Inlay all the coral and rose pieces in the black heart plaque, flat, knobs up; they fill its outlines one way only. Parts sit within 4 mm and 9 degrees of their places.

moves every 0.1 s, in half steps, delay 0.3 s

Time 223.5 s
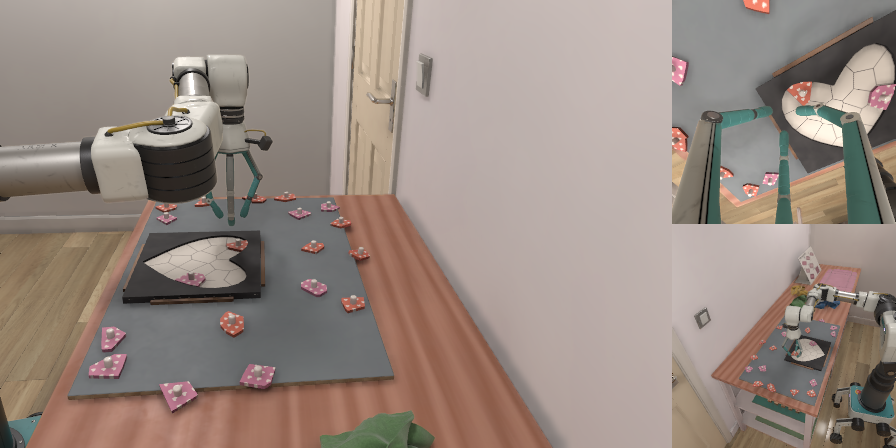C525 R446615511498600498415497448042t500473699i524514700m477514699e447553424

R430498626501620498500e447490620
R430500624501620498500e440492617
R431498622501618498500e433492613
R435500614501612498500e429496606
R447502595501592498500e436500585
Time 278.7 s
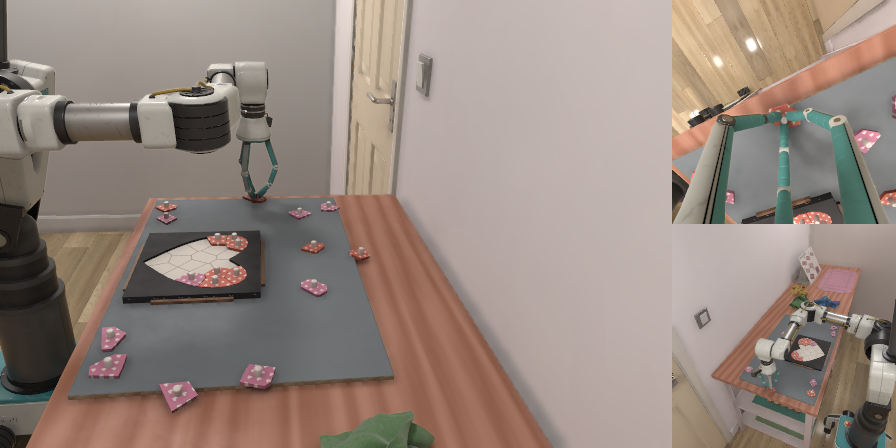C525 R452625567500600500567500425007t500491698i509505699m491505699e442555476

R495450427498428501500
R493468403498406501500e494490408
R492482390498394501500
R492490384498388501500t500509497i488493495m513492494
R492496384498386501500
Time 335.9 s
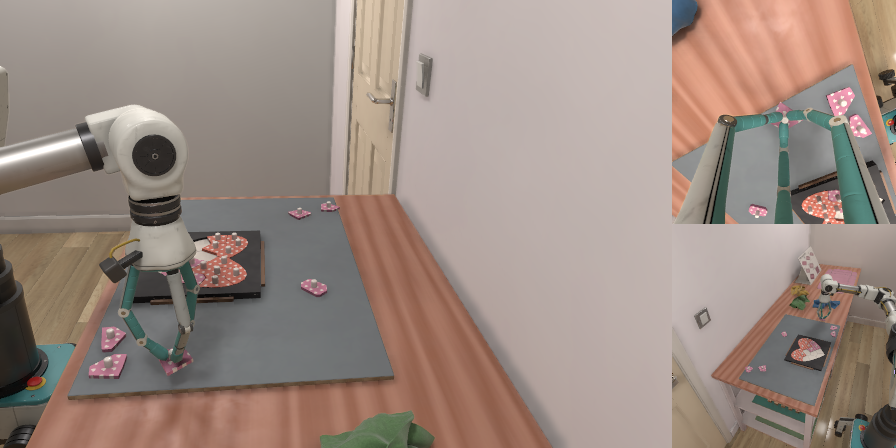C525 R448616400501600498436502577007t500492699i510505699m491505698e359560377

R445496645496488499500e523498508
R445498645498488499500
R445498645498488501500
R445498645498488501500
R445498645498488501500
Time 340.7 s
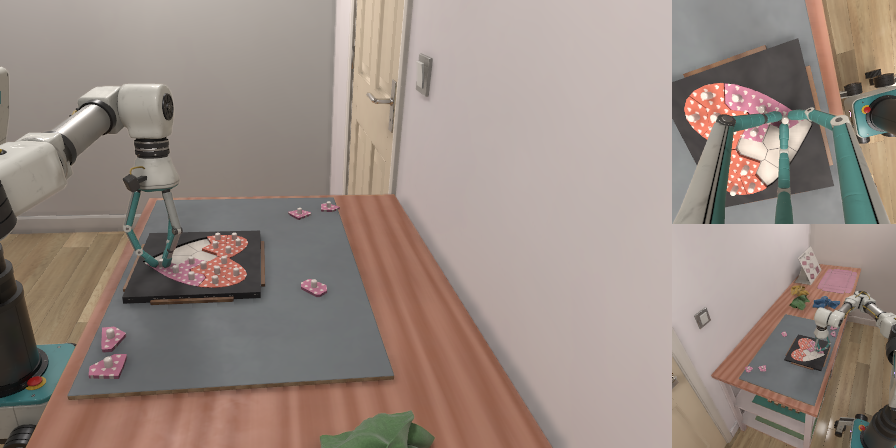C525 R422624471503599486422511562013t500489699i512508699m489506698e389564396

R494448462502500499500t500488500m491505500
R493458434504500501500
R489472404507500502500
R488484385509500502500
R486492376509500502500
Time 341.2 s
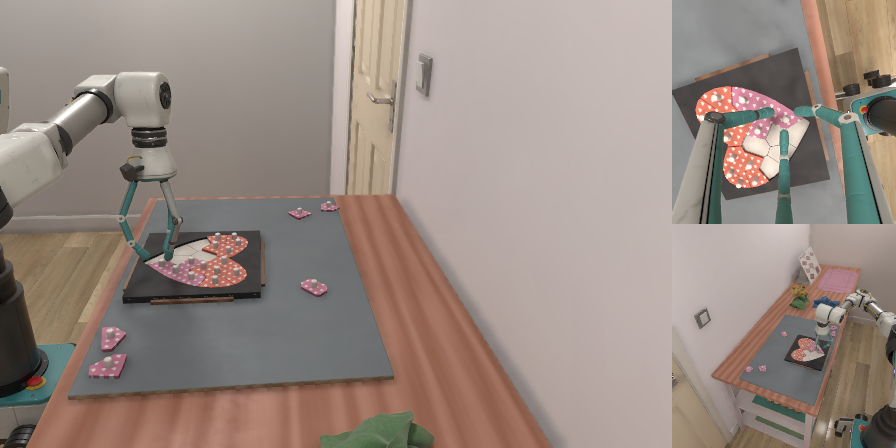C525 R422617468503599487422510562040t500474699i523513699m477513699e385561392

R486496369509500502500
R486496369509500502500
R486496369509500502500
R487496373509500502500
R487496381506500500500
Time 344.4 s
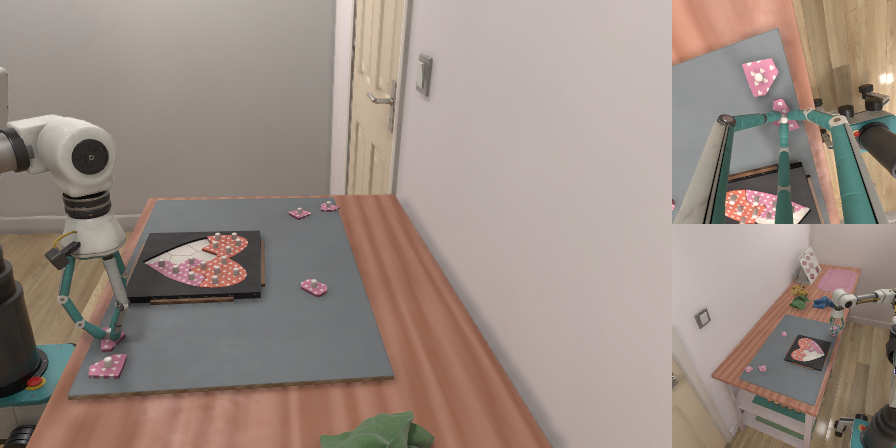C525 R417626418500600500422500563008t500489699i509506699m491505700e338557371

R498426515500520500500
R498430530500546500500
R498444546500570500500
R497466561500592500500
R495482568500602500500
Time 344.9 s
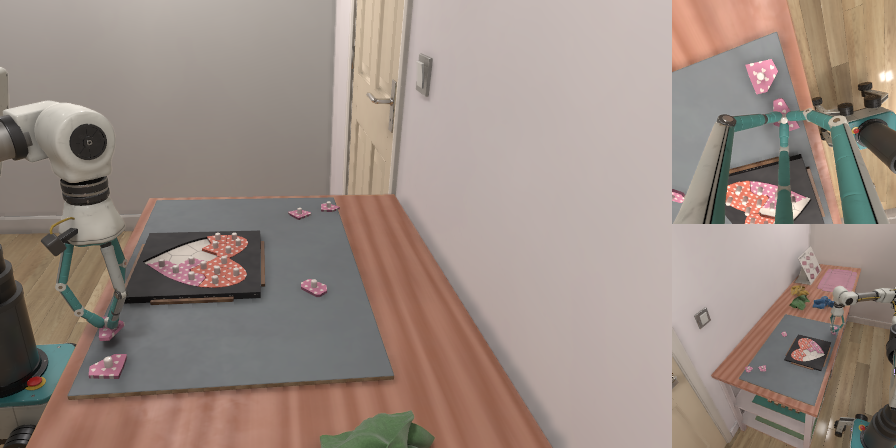C525 R417618419500600500426500567007t500490699i509505699m492505699e340557371

R497492565500602500500
R496496557500592500500
R497498542502568499500
R495498528502544499500
R496498516502524499500
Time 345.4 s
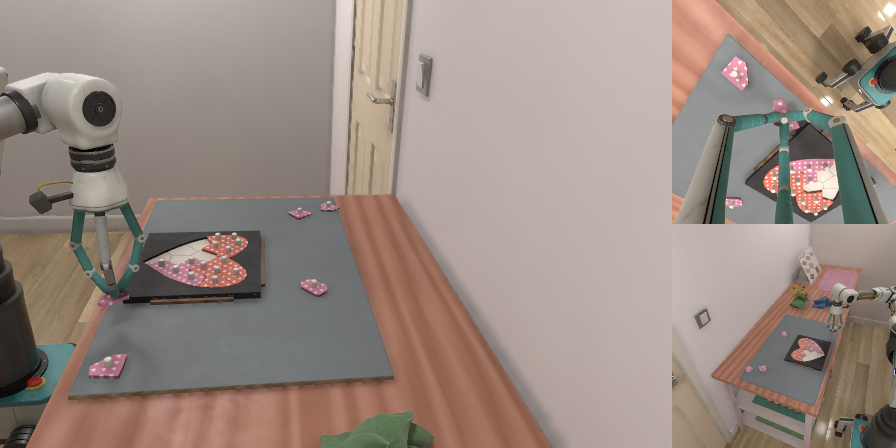C525 R417613430500600499479501598007t500490699i509505699m492505699e349558373

hold
hold
hold
hold
R499496502 B500501500
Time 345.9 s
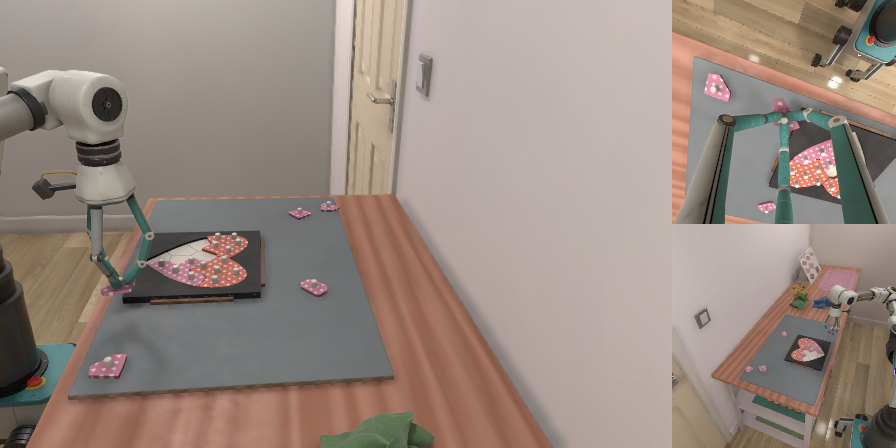C525 R417613435500600500505500600007t500490699i509505699m492505699e350559374

B501508500
R499496502498500501500 B504521500
B507536500
B508548500
B509555500
B510558500
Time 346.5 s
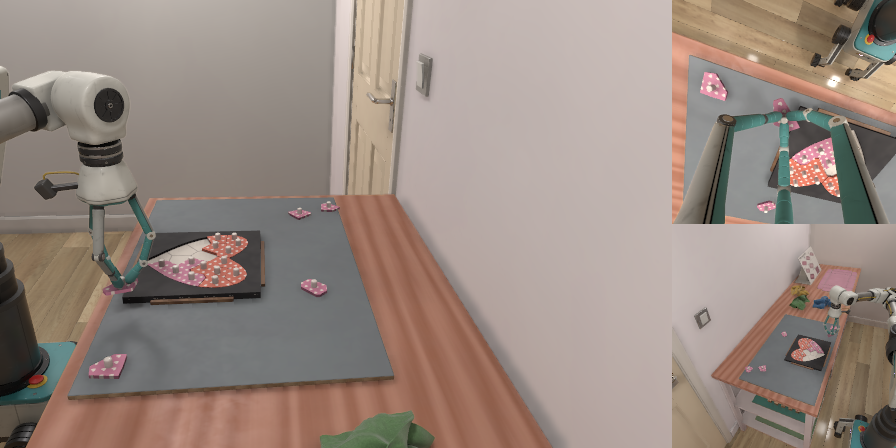C525 R417614439500600501505499600007t500490699i509505699m492505699e352559382

B510555500
B509548501
B508538501
B505526500
B502512500
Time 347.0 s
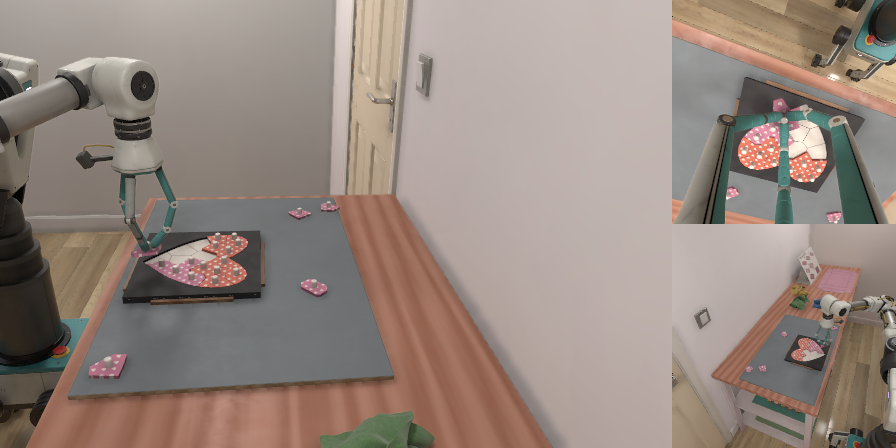C525 R418612473500600499505501600007t500490699i509505699m492505699e353559413

hold
hold
hold
hold
hold
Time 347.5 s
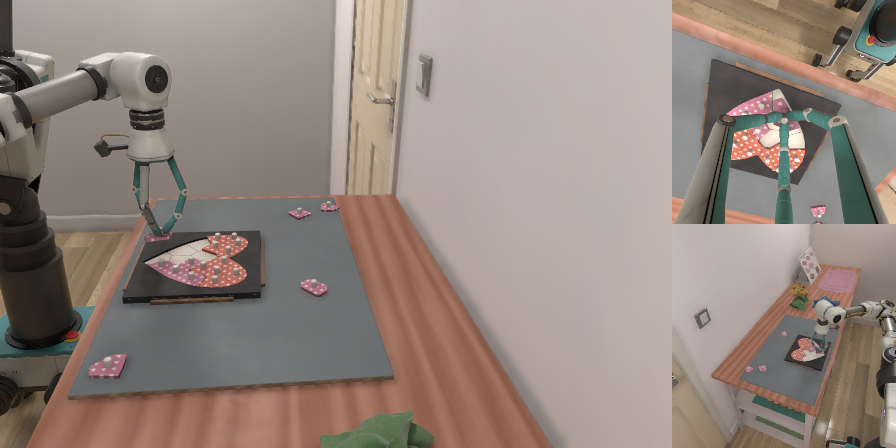C525 R418613481500600499505501600007t500490699i509505699m492505699e352559419

hold
hold
hold
hold
R498504501
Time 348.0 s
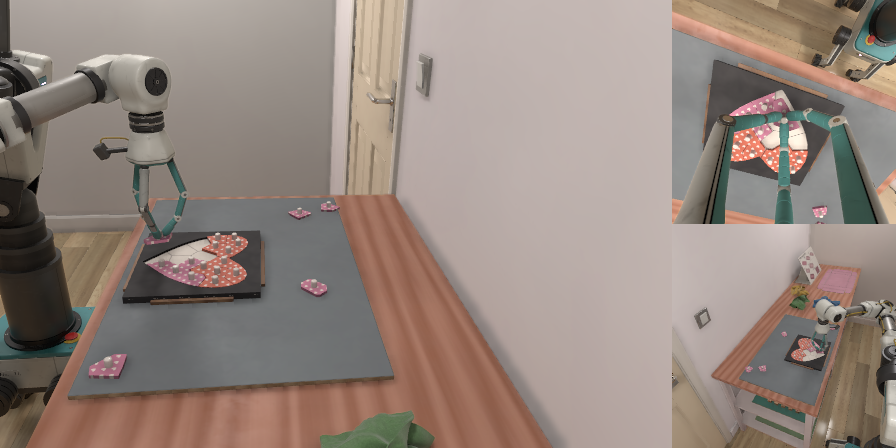C525 R418613481500600500505500600007t500490699i509505699m492505699e353559420

R498512499
R499526496
R498534494
R499536496
R498532499
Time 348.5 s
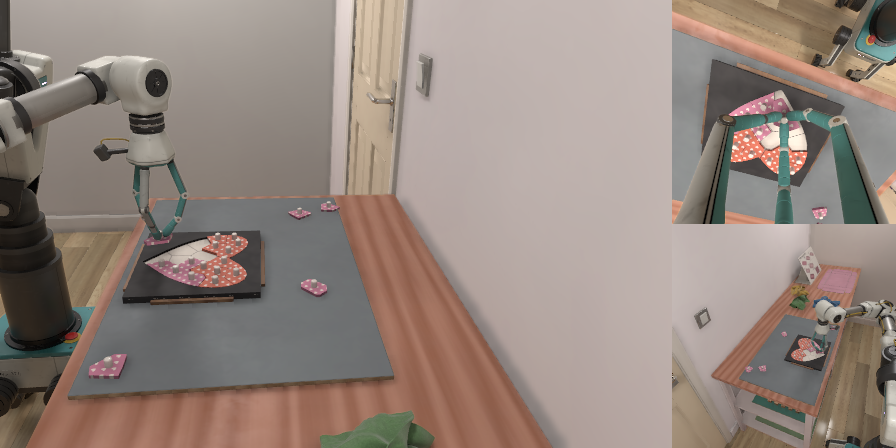C525 R418615480500600500505500600007t500490699i509505699m492505699e352559420

R498522501
R498514501t500509497i487493495m513491494
hold
hold
hold
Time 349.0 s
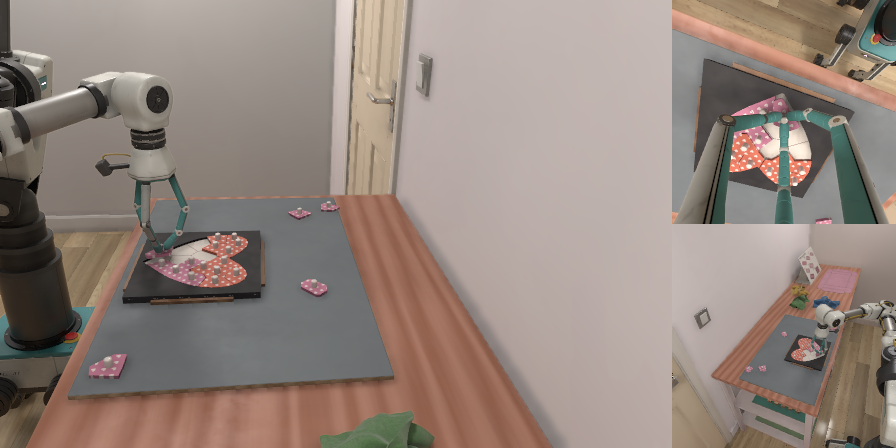C525 R419621480500600500505500600007t500490699i509505699m492505699e351559419

hold
R497500505
R495504505501500498500
R495508505
R495508503
R492508500i488492495m514493494
R491506498
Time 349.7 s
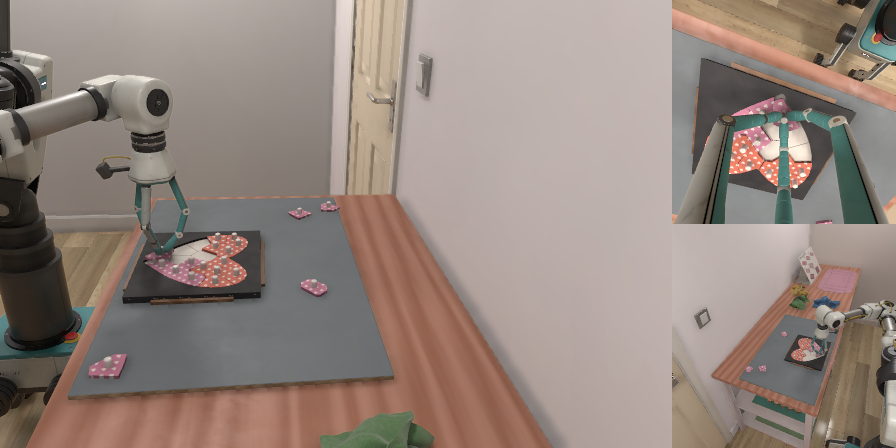C525 R418622480500600500505500600007t500490699i508505699m492505699e350559419

R491504496
R491502496
hold
Rt500505498i491495496m509494496
hold
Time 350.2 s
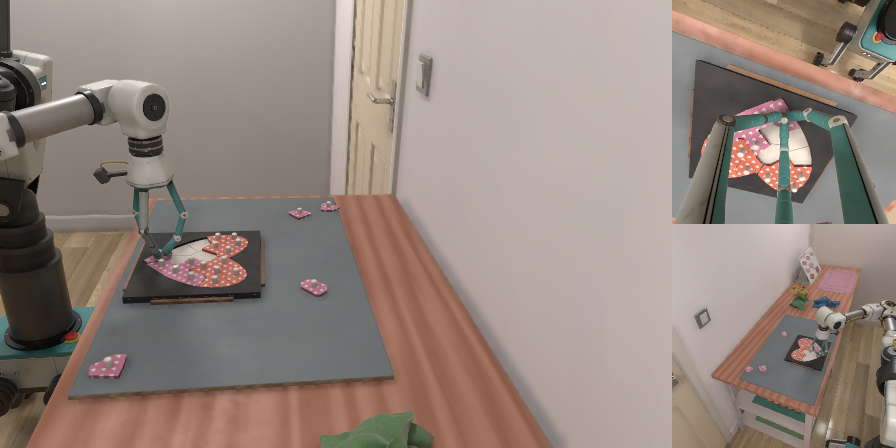C525 R417624480501600500505500600007t500490699i509505699m492505699e348559419

Rt500506498i490494496m511493495
Rt500508498i489493496m513492495
Ri488492495m514491494
Rt500506498i491494496m511493496
Rt500502499i497498499m504498499
R496500501t500499500i501500500m499500500
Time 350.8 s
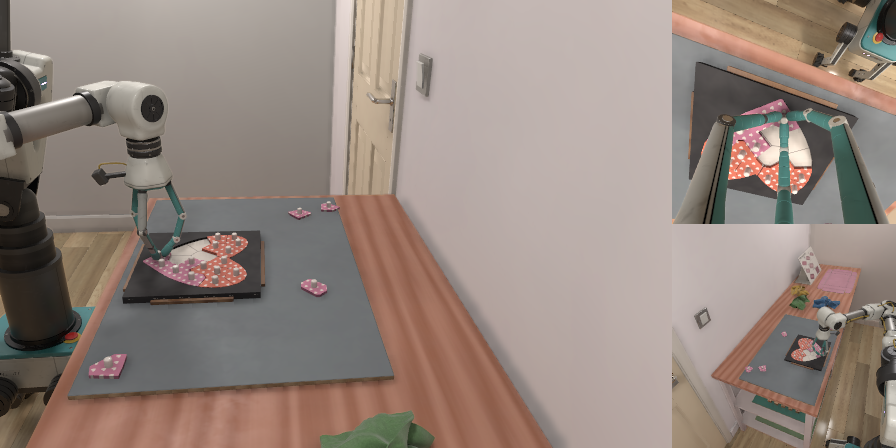C525 R417624479501600500505500600007t500490699i508505699m492505699e348559419

R498498501t500498500i501501500m499501500
R499496502t500498500i502501500m498501500
R499490502t500497500i502501500m498501500
R499480502t500498500
R501462504t500493500i507503500m493504500
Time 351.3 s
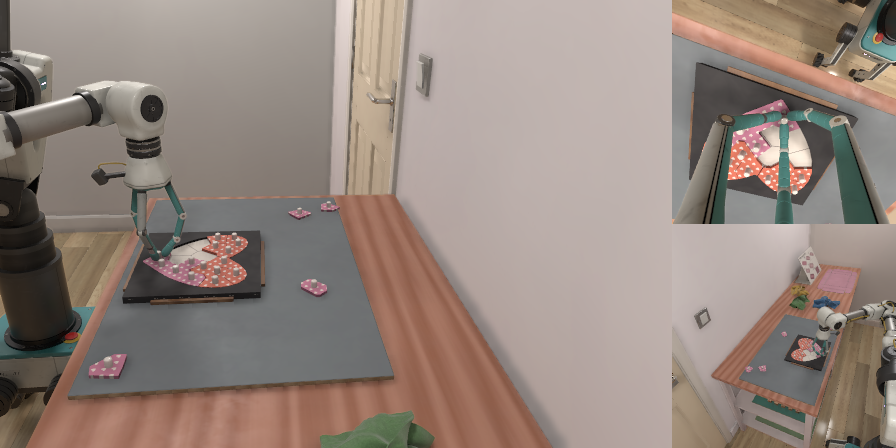C525 R417624479501600500505500600011t500488699i510507699m490507699e348559418

R507450511t500487500i512506500m489506500
R529448532m490506500
R551456553m494503500
R576472575
R590484588i501501500
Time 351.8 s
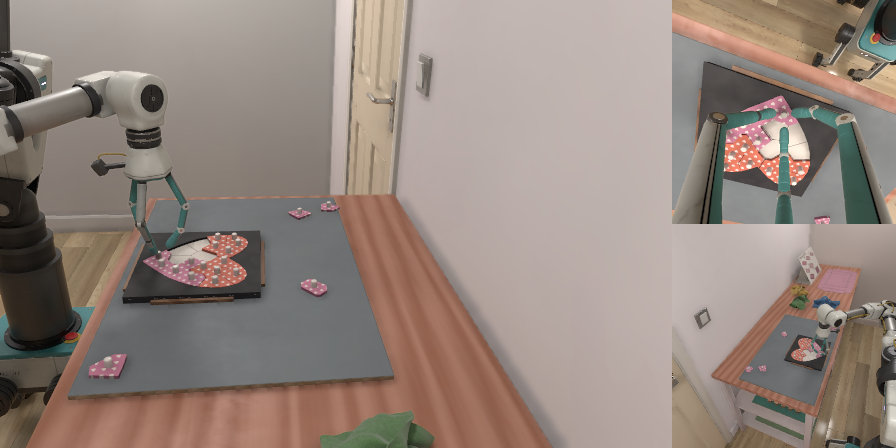C525 R418618481501600500505500600037t500475699i521512699m479512699e351559419

R596492597500500500500e633522566
R598494598t500499500
R599496600
R599496600
R599498600
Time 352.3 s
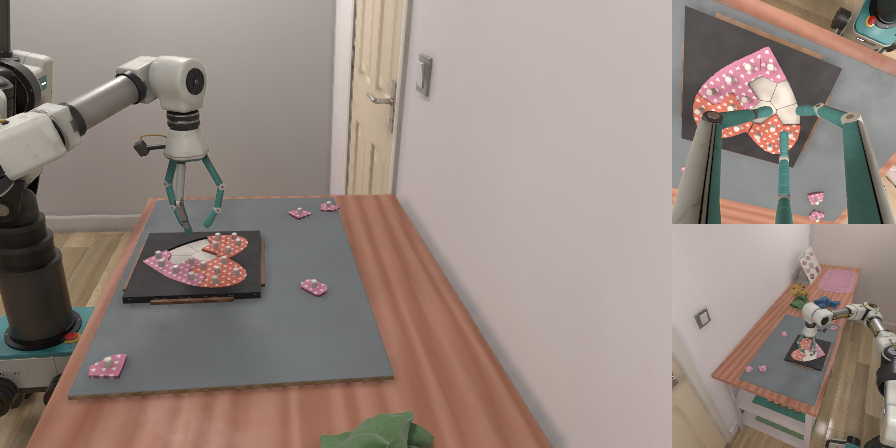C525 R436615497500600501505499600041t500473699i523514699m477513699e376564430

R599498600e597496592
R599498600e589482594
R598496598e584480600
R598496598e580486607
R600496598499500498500e575492612
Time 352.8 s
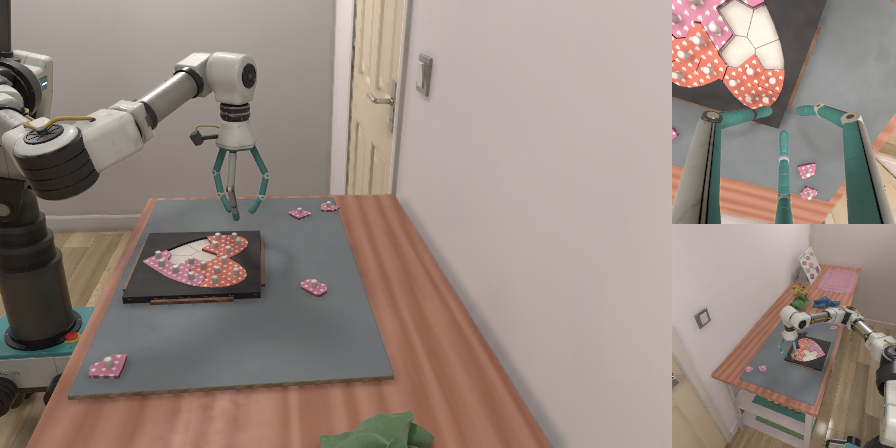C525 R456615517500600500505500600042t500472699i524514699m477513699e398565449

R601498599e569492620
R599496600
R598496598
R596498599
R595498595
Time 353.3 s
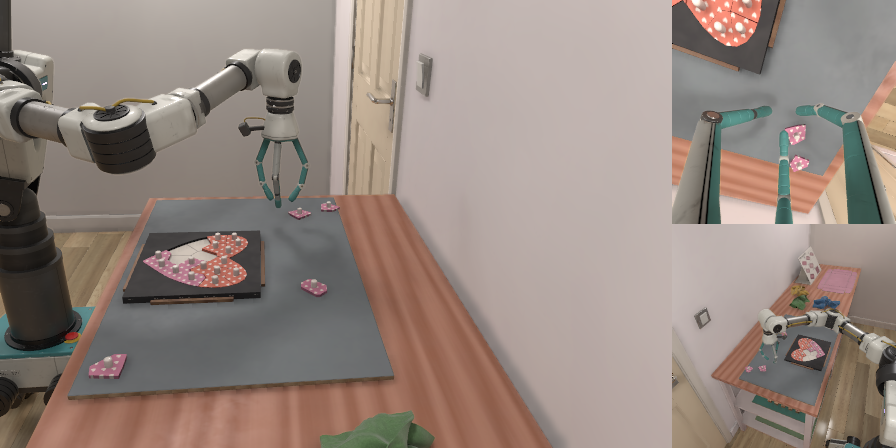C525 R476614536499600500505500600042t500472699i524514699m477513699e413562472

R590498590
R573500572
R552502555
R531502531
R514502515
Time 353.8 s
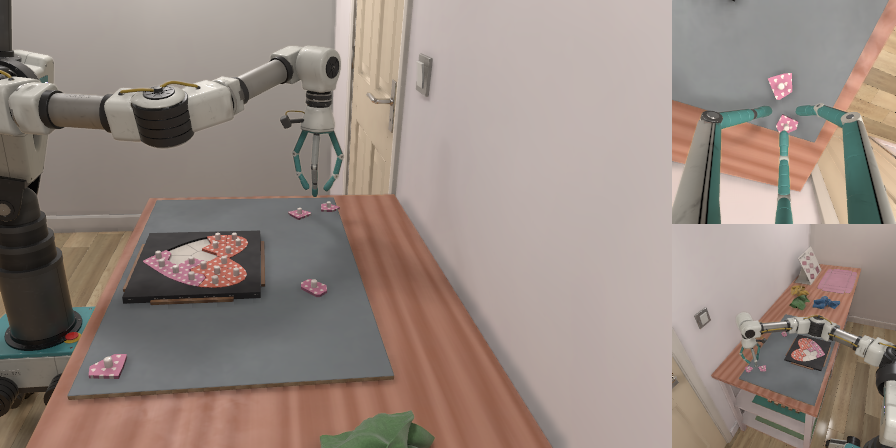C525 R495615555499600500505500600042t500472699i524514699m477513699e421559502

hold
R499500502
hold
hold
hold
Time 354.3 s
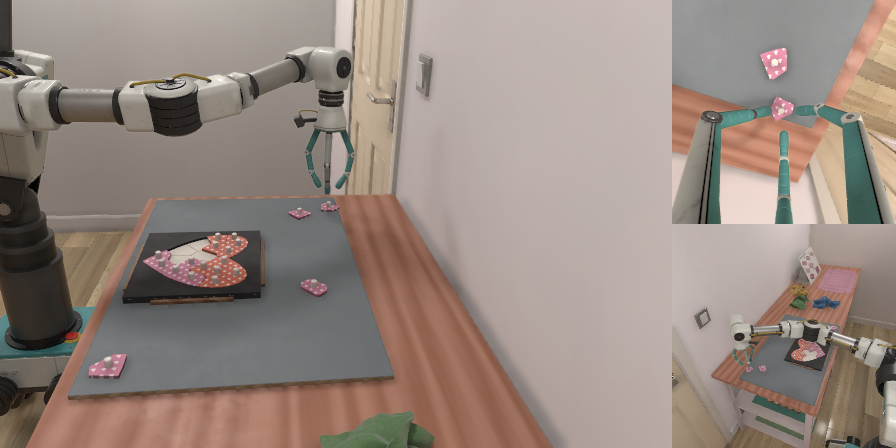C525 R499616558500600500505500600042t500472699i524514699m477513699e422558509

hold
hold
hold
R494498502
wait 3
R498506499t500502500i498499500m502499500
R499518496t500507500i493496500m504498500
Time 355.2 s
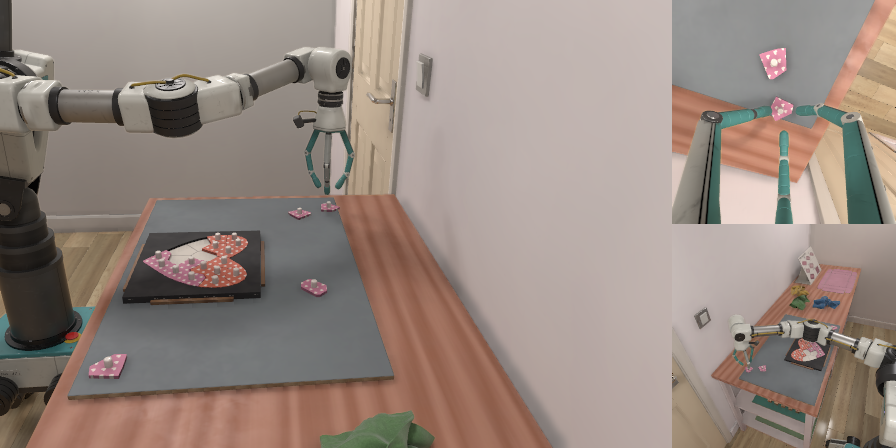C525 R499616558500600500505500600042t500472699i524514699m477513699e422558509

R500532494t500510500i492495500
R502540493t500504500i496498500m504498500
R501542496t500503500i497498500m504498500
R499538498t500504500i496498500m504497500
R498528501t500504500m504497500e502510506
R496516501t500504500i496498500m504498500
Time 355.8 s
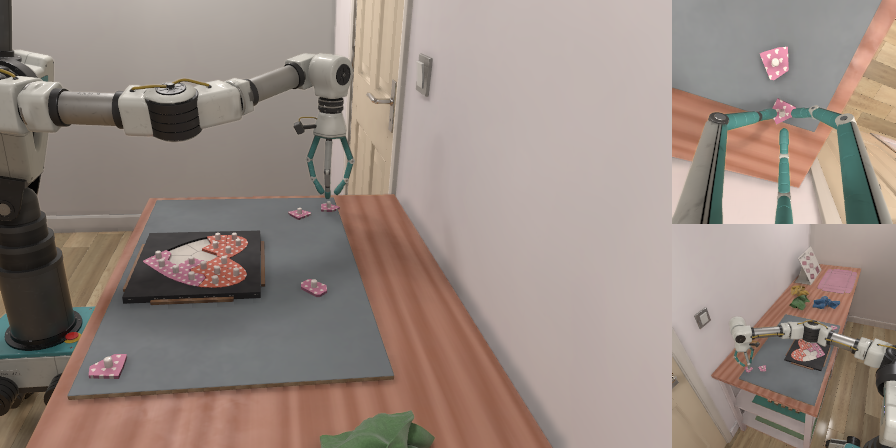C525 R500621557500600500505500600027t500481699i516510699m482511699e421561508

Rt500504500i497498500m504498500
Ri497498500m504498500
Rt500504500i497498500m504498500
Rt500504500i497498500m504498500
Rt500502500i497498499m504498499
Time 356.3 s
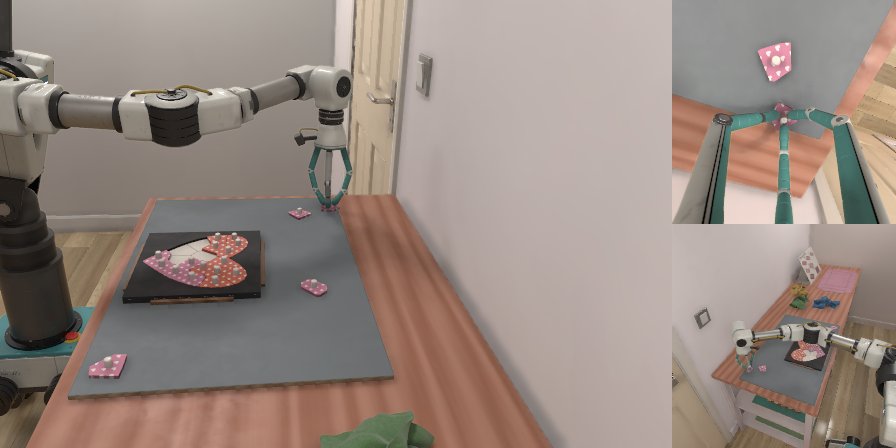C525 R500626557500600500505500600013t500487699i511507699m488507699e421563508

Rt500505497i492495496m508495496
Rt500509496i487492494m513492494
R497490503i488493495
R496478501
R490458494500504500500
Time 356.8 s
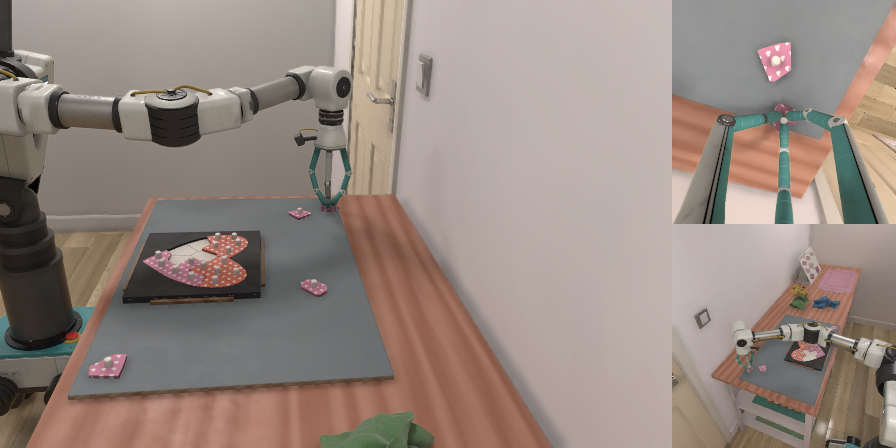C525 R500626557500600500505500600007t500490698i508505698m491505699e421563507

R478440481500510500500
R453440457500526500500
R428450430498540501500
R407468409498552501500e470508355
R396482397501558502500
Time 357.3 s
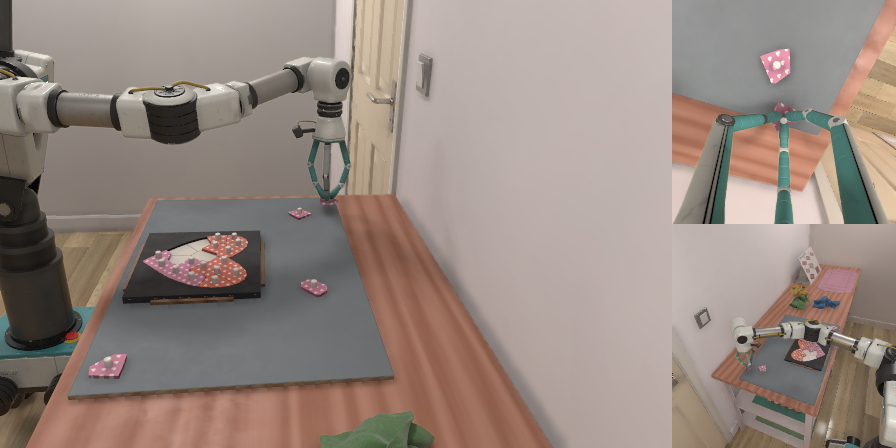C525 R497619555501600500510500599007t500490698i508504698m491505699e421560503

R391490392501562502500e447502346
R388494391501564502500e435492350
R388496391501564502500e427490358
R388498391501564502500
R388500391501564502500
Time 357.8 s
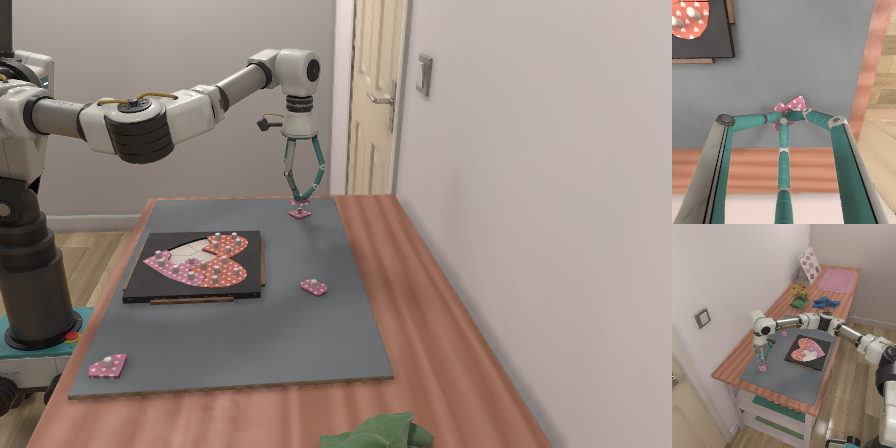C525 R479615535501600500547500588007t500490698i508504698m491505699e413561472

R388498391501566502500
R388496391499566502500
R388496391499564502500
R390496390499564502500
R391498392501564502500
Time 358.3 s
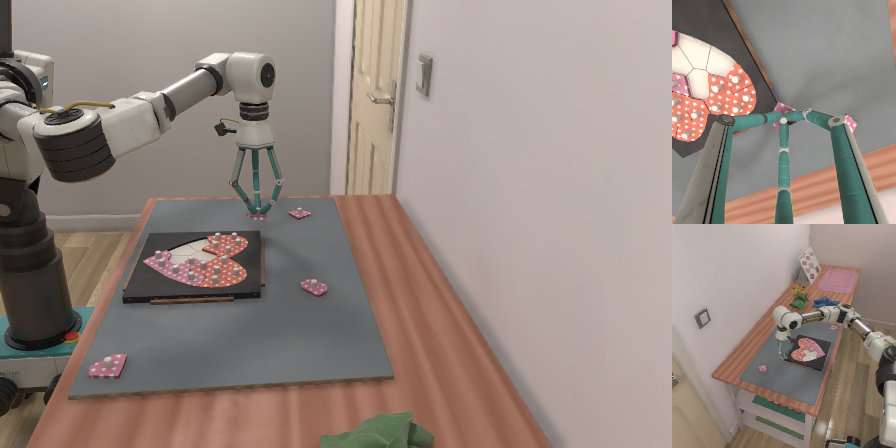C525 R457615512501600500581499559007t500490698i508504698m491505699e395561446

R391500394501562502500
R397504399500560500500
R411512416500550500500
R433522435500538500500
R459526461499524502500
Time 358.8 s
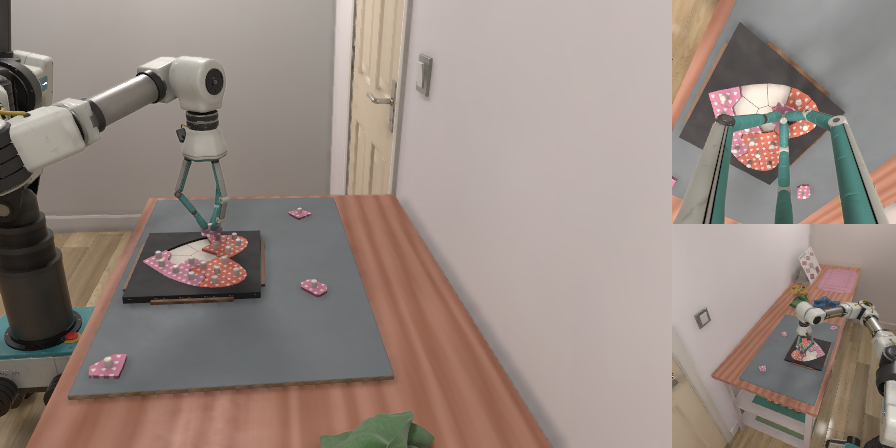C525 R436615490501600500598499520007t500490698i508504698m491505699e371560427

R478526481
R490520494
R496512499
R496506501
hold
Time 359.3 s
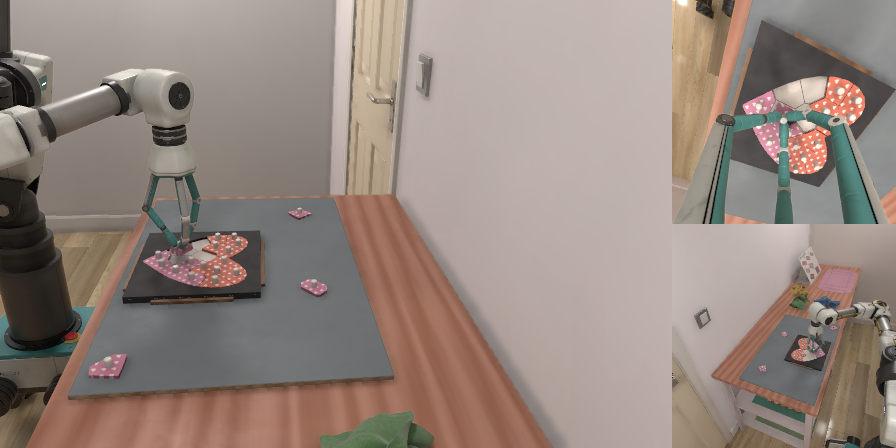C525 R428620481500600499600500502007t500490698i508504698m491505699e359560422

hold
hold
Rm511492495
hold
hold
hold
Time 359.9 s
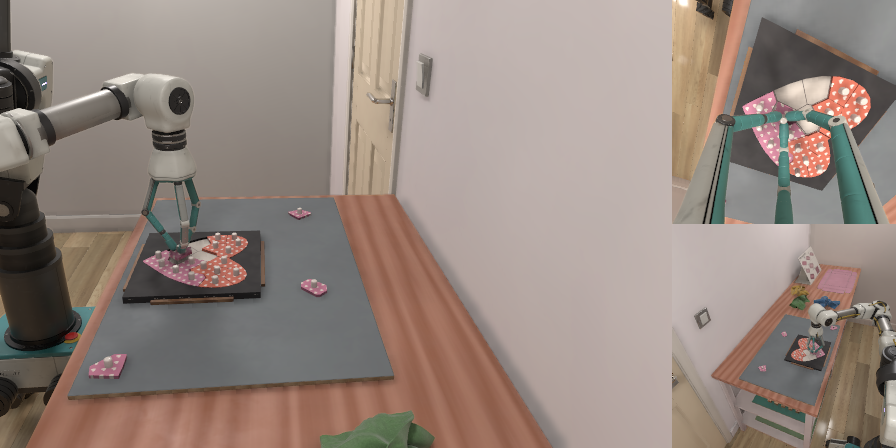C525 R427621481500600499600500502007t500490698i508504698m491505699e359560422

R499496502
R501496502
hold
hold
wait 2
R497500505501500496500
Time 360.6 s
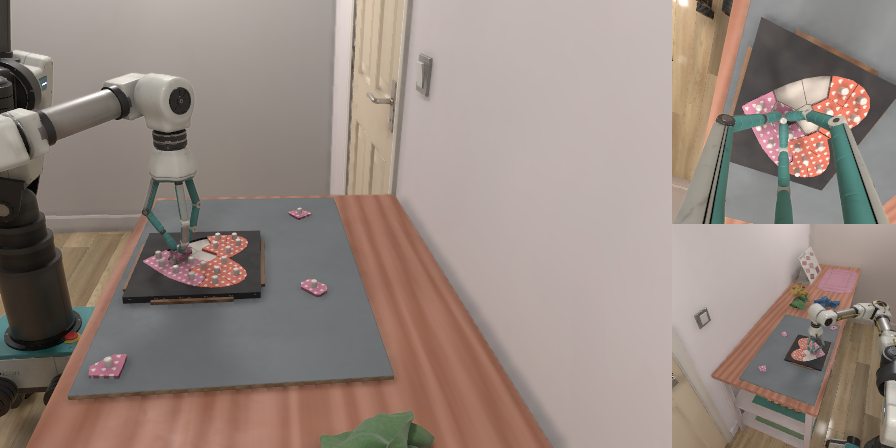C525 R428621481500600499600500502007t500490698i508504698m491505699e359560422

R496504507500498494500
R495508505
R495510503
R496510499
R494506493
R494502493
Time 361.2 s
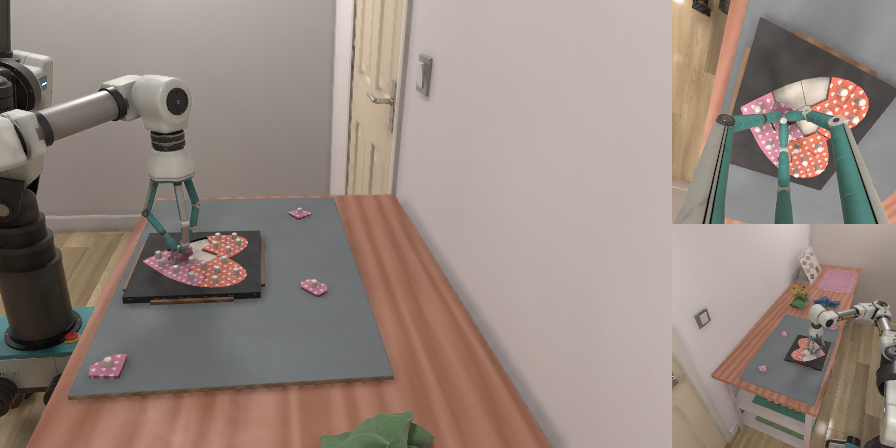C525 R428622482502600499600498503007t500490698i508504698m491505699e358561422

R495502495
hold
hold
hold
hold
